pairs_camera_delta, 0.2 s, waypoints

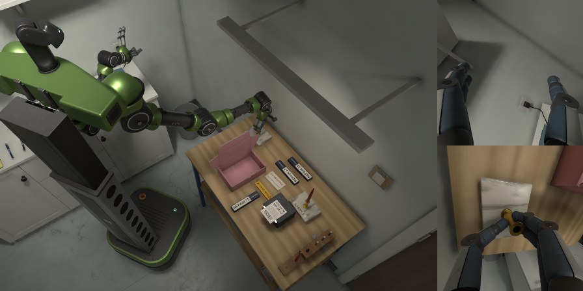R 230 -97 1726, -14 72 68, -63 47 -62, 6, tips 0 -12 145, 12 11 147, -12 12 147. L -481 -579 1681, 15 -84 52, 47 53 71, 126, tips 0 75 145, 12 -74 147, -12 -74 147. Base. Camera 1467, -5 -55 -83

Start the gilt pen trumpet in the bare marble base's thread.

R: position x=-2 y=+1 z=+1 rotation rx=-1.7 ry=-14.9 rz=-22.3 grip=+5 thumb thumb_x=+0 thumb_y=-4 thumb_z=+0 index index_x=+0 index_y=+4 index_z=+0 middle middle_x=+0 middle_y=+3 middle_z=+0 | L: position x=+0 y=+0 z=+0 | base forward=+0 left=+0 turn_left=+0.0
